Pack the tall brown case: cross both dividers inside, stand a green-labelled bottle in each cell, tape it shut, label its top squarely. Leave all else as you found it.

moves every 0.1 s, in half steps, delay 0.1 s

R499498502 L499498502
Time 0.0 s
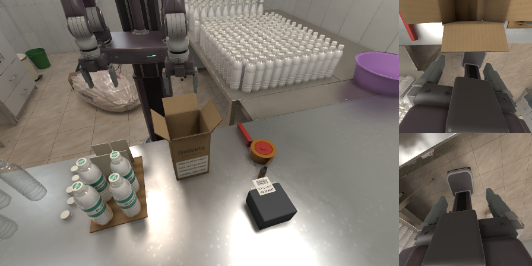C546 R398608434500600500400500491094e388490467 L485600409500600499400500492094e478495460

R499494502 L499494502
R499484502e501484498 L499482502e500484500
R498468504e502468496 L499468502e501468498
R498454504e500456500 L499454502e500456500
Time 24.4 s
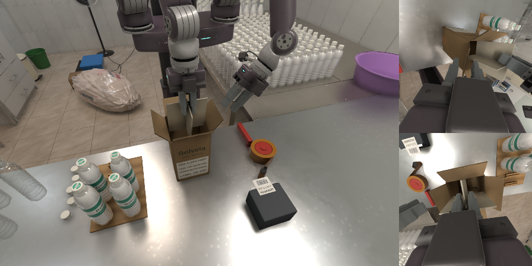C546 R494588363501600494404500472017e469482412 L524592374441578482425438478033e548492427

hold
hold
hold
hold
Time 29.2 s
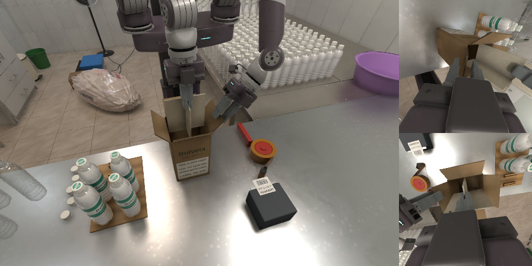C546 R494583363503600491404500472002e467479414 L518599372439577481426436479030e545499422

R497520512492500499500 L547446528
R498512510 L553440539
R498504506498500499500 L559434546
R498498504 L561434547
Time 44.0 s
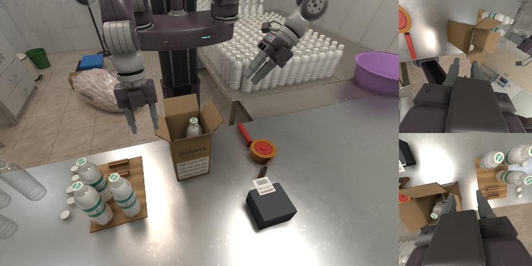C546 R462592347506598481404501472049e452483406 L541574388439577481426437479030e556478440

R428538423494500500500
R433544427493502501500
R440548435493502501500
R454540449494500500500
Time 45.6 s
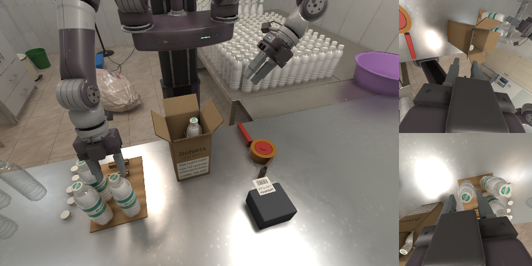C546 R443613323507597475404500473049e439509390 L541574387440577481426437479030e556478440

R498526504
R498516504
hold
hold
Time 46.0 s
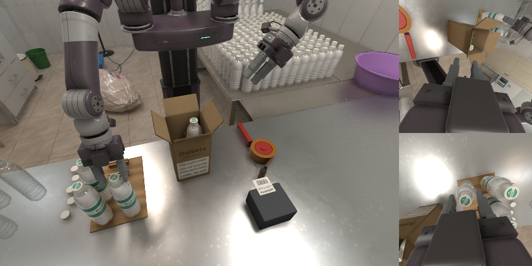C546 R442618323507597475404500473049e439513388 L541574387440577481426437479030e556478440

R501496503500500500460
R501498503500500500460
R501498503500500500460
R498498504500500500490
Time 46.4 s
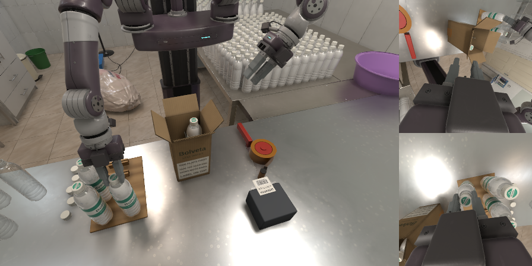C546 R443618323507597475404500473029e439514388 L541574387440577481426437479030e556478440

R498498504500500500490
R499498502500500500490
hold
hold
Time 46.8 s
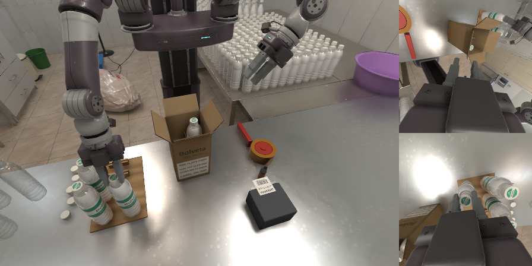C546 R443618323507597475404500473029e439513388 L541574387440577481426437479030e556478440

hold
hold
hold
R500476504500498500500
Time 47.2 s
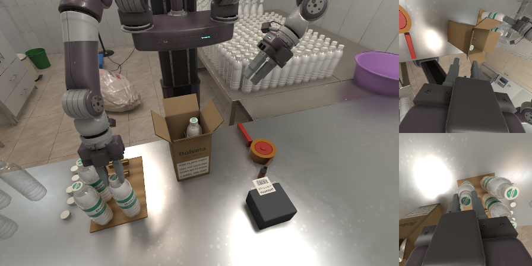C546 R443618323507597475404500473029e439514388 L541574387440577481426437479030e556478440

R501450507500496500500
R505422509
R510406519
R514394525
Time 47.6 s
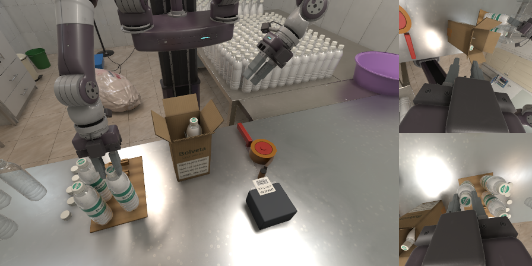C546 R443607324507597475404500471029e439506390 L541574387440577481425437479030e556478440

R516386528
R516386528
R516386528
R515386526
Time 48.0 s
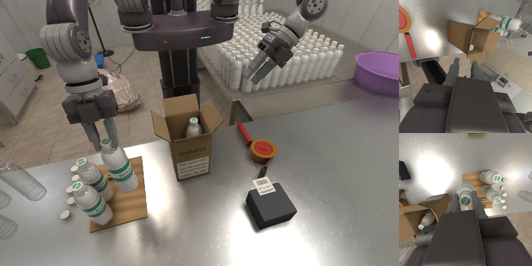C546 R446585330507597475404500471029e441489399 L541574387439577481426437479030e556478440

R515386526
R516386528
R518386529
R527390535
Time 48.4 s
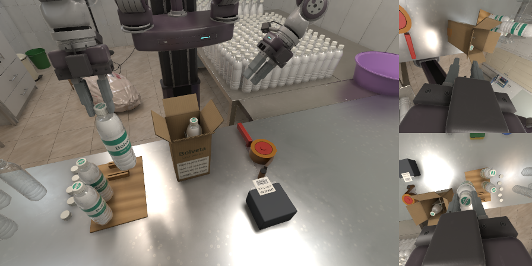C546 R449562335507597476404500471029e442475410 L541574387440577481426437479030e556478440

R538400539
R561428547
R582458553
R596478556
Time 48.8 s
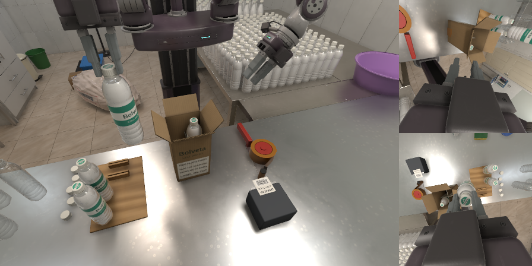C546 R459545344507597475404500471029e445465422 L541574387440577481425437479030e556478440

R598488557
R599494558
R598496557
R597496559
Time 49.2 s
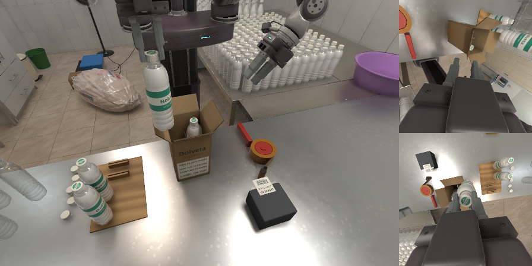C546 R480544355507597475404499471029e452462430 L541574387439577481426437479030e556478440

R593500558
R582522549
R563548537
R535556521
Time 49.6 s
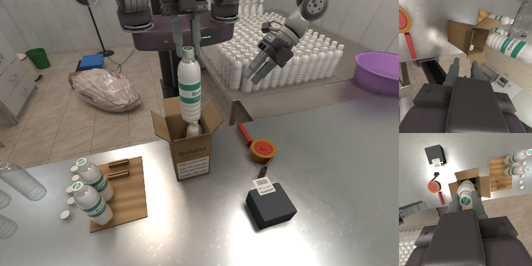C546 R498548366507596475404500471029e459461434 L541574388439577481426437479030e556478440

R512544507
R499524502
R497508503
hold
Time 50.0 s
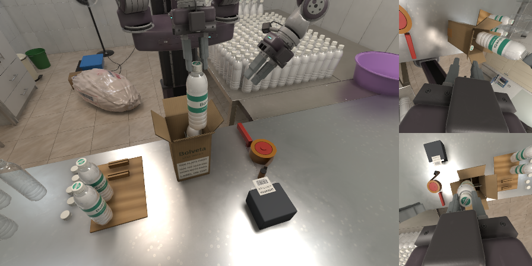C546 R501557367507597475404500471029e462464432 L542574387439577481426437479030e556478440

hold
hold
hold
R500518500
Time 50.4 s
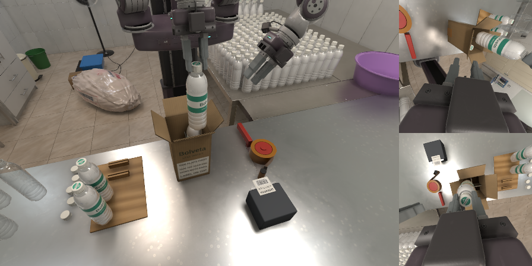C546 R501557368507597475404500471029e463465431 L541574387439577481426437479030e556478440

R501544498
R502566501502500501500
R502576501
R501574503
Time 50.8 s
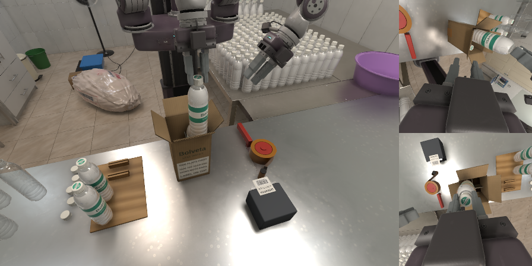C546 R502568367507597475404500471029e465468428 L541574387440577481426437479030e556478440

R501562503
R498548504
R498540506
R498538504
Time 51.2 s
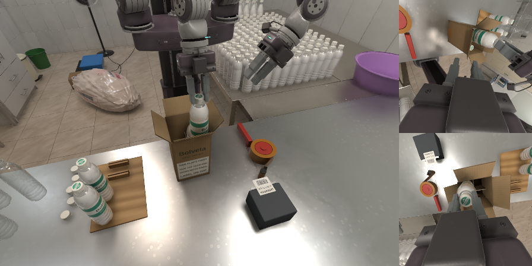C546 R502582367507597476404500471029e469475422 L542574387439577481426437479030e556478440

R498544504
R497558503
R497576503
R498588504
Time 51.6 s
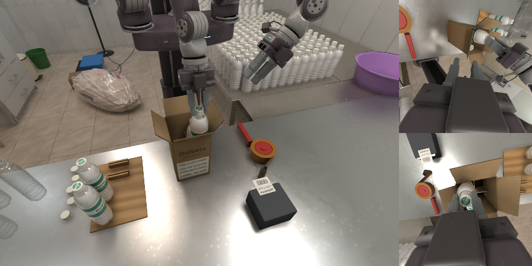C546 R502594367507597475404500471029e473481418 L541574387440577481426437479030e556478440

R498588504
R498574506
R498556506
R498540506
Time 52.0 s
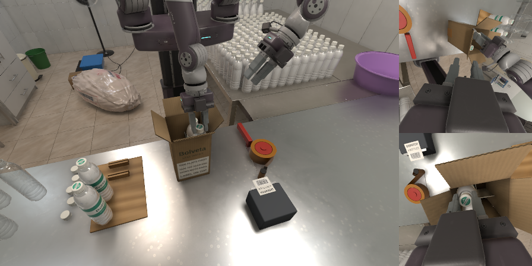C546 R502612367507597476404500471029e477495412 L542574387439577481426437479030e556478440

R497530503500500500510
R497516503500500500508
hold
hold
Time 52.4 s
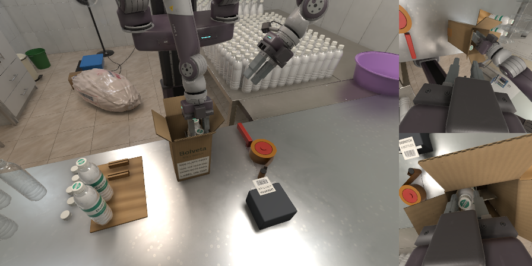C546 R502618367507597476404500471037e478501410 L541574388439577481426437479030e556478440

hold
hold
hold
hold
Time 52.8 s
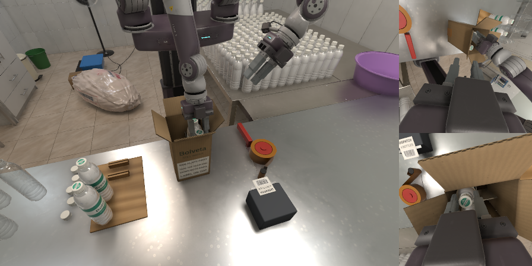C546 R502618367507597476404500471037e478501410 L541574387439577481426437479030e556478440

hold
R498472504
R498442504
R495414502
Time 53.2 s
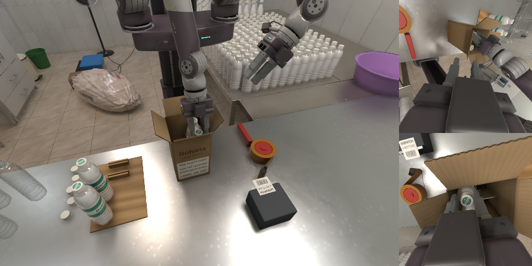C546 R502614367507597476404500471037e478499410 L541574387439577481426437479030e556478440

R487402499499498502513
R463406491502498501500
R438424483504496502500
R414452471506494502500
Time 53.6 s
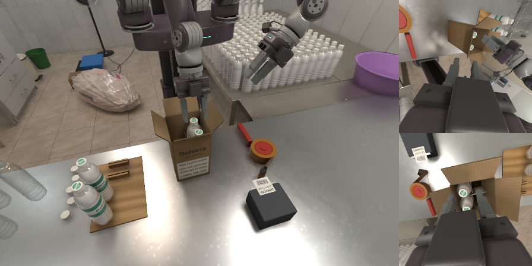C546 R497595366507597476405500470050e472485415 L542574388439577481426437479030e556478440

R399478467506492502500
R393496465506492502500
R393500467505492504500
R393502467505492504500
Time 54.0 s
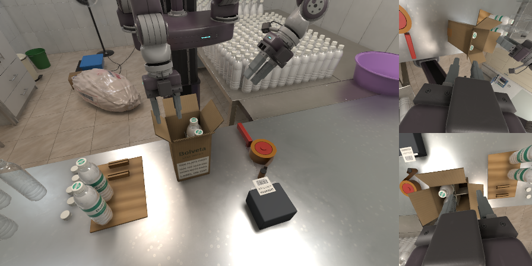C546 R477591358508598480406500465050e460480412 L541574387439577481426437479030e556478440

R392502469504492502500
R394508469504494502500
R394516468503494503500
R394524468
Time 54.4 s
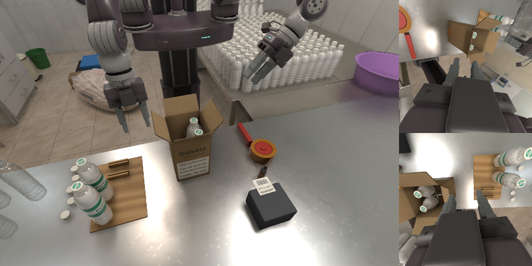C546 R455593350508598484408501460050e447482406 L541574388439577481426437479030e556478440

R396530470501496503500
R396532470501496503500
R397532471501496503500
R401532472501496503500
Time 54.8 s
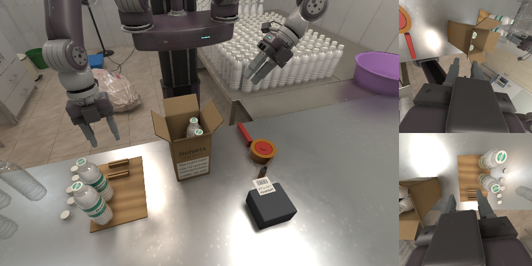C546 R433599343507599486410500457050e435490400 L541574387440577481426437479030e556478440

R407532475
R426524480501498503500
R449516488
R473506493
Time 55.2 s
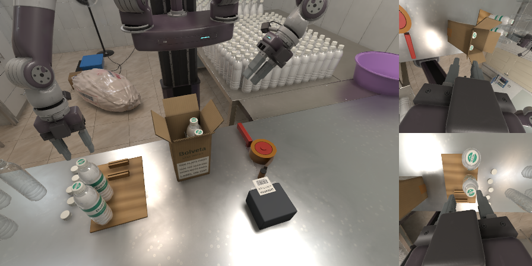C546 R416605337507599487411501454050e424500395 L541574387440577481425437479030e556478440

R489502500
R499498502
hold
hold
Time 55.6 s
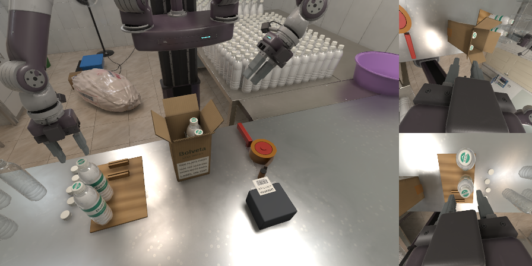C546 R413606337507599487411500455050e422502394 L541574387440577481426437479030e556478440

hold
hold
hold
R503498503
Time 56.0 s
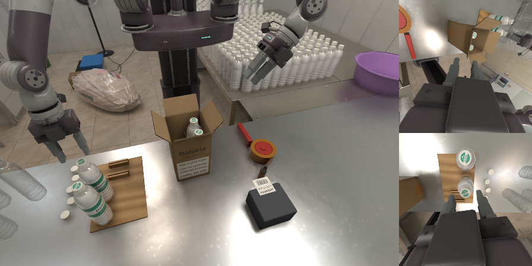C546 R413606336507599487411500455050e422502394 L541574387440577481425437479030e556478440

hold
hold
R501496503
hold
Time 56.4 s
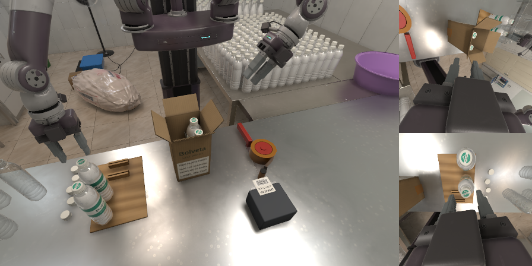C546 R414606337507599487411500455050e422502394 L541574387440577481425437479030e556478440

R501500503
R501514503
R503528503
R503536503
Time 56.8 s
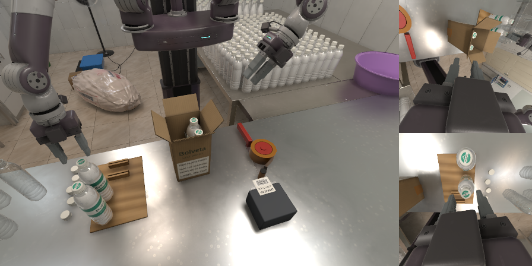C546 R414608337507599487411500455050e422503394 L541574387440577481426437479030e556478440

R501536503
R499532502
R499524502
R500512504
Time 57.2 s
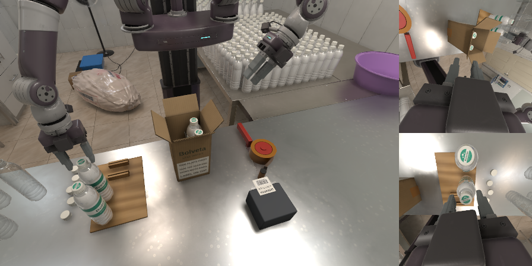C546 R414616337507599487411500455050e422509392 L541574387440577481425437479030e556478440

hold
R501498503
R501498503500500500460
R501498503500500500460
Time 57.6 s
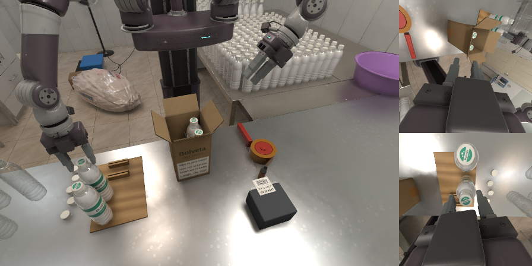C546 R414617337507599487411500455050e422510392 L541574387440577481425437479030e556478440

R501498503500500500460
R501498503500500500490
R501498503499500502490
R501498503499500502490
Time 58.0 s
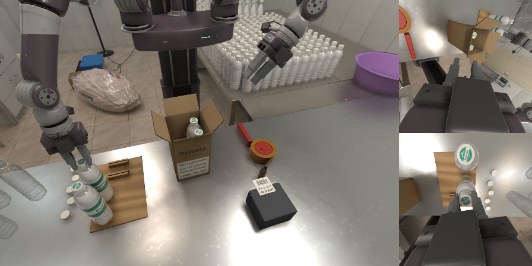C546 R414617337507599487411500455029e422510392 L541574387440577481425437479030e556478440

hold
hold
hold
hold
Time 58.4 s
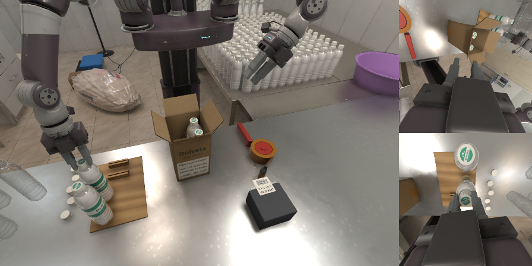C546 R414617337506599487411500455029e422510392 L541574387440577481426437479030e556478440

R501476503
R504452506
R515428511498502499500
R528418520
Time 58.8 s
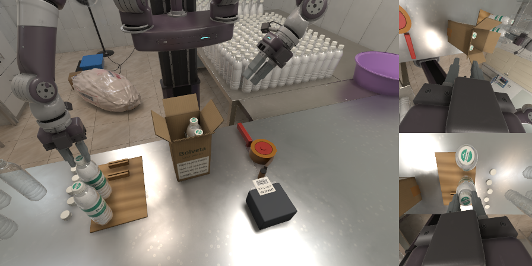C546 R414612337506599487411500455029e423507393 L541574387440577481425437479030e556478440

R540408525500502500500
R544402529500502500500
R547402528498504499500
R549402529500504500500
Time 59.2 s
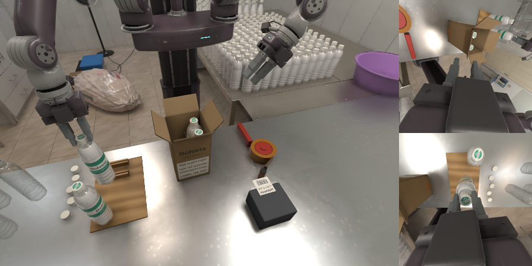C546 R422593342506599487410500457029e427491400 L541574387440577481425437479030e556478440

R546402530500504500500
R546402530
R546402530498502499500
R548402530500504500500
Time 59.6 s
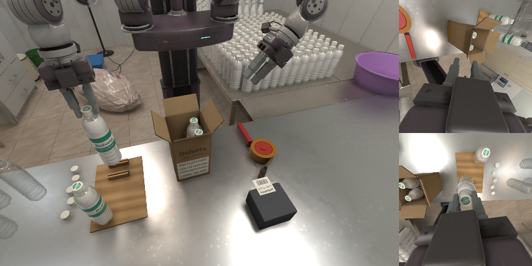C546 R432574348506599487409500459029e434476410 L541574387440577481425437479030e556478440

R548402530
R548402530498504499500
R554408533498504499500
R560418538498504499500
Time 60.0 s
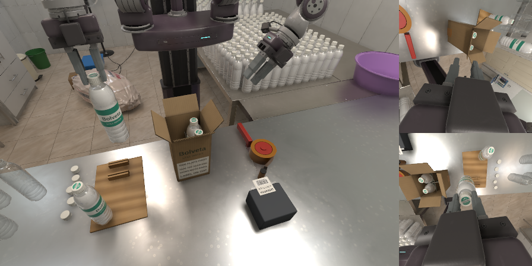C546 R442554354505599487408500461029e439465422 L541574387440577481426437479030e556478440

R575440544498506499500
R585462550498506499500
R593482553500506500500
R595492554501506498500
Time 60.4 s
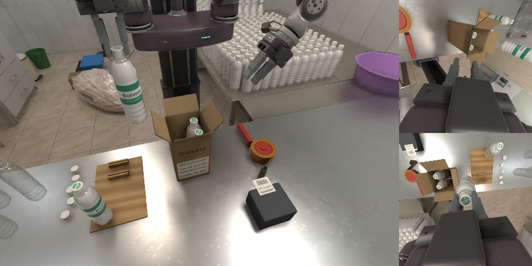C546 R458544364504599486406499465029e444459434 L541574387440577481425437479030e556478440

R594496556501506498500
R590502554501506498500
R572526545
R553550535501502498500
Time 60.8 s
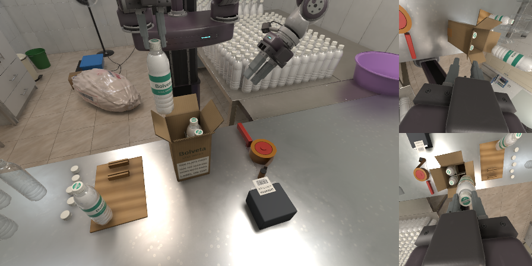C546 R477545375504599486405499470029e449457440 L541574387439577481426437479030e556478440

R528554520500502500500
R508542507
R498524504
R497508503
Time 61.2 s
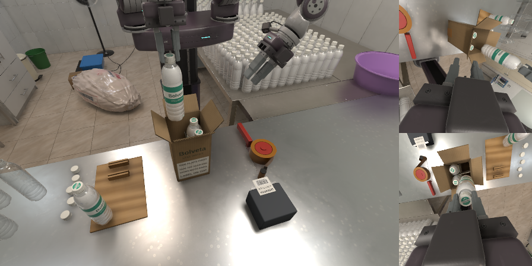C546 R482556378504599486404499470029e453460438 L542574387439577481426437479030e556478440

hold
hold
hold
hold
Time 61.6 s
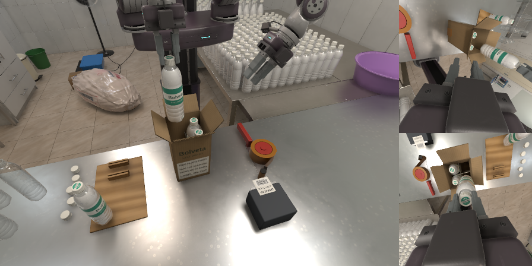C546 R482557378504599486404499470029e454460438 L541574387439577481426437479030e556478440

hold
hold
R497496503
hold
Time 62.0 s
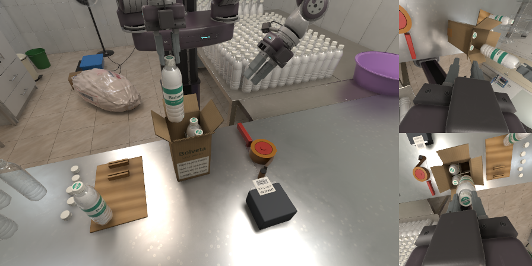C546 R482557378504599486404499470029e454460438 L541574387439577481426437479030e556478440

hold
hold
R497518503501500498500
R495544502
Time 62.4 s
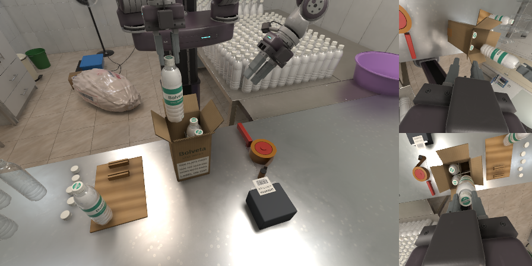C546 R482557378504599486404500470029e454460438 L541574387439577481426437479030e556478440

R495568502
R494576504
R495572507
R495560507
